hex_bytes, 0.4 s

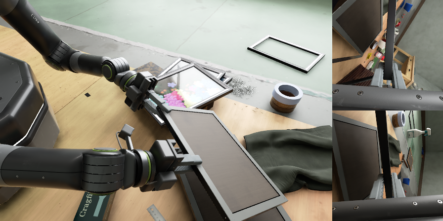R 59 435 267, 81 47 35, 44 -88 16, 15. L -6 433 429, 72 25 -65, 46 -87 17, 15. Camera 647, 0 70 71, 100 0 0

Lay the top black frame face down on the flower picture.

9C387879B77DA8F823E149178A04757CF838873FFF
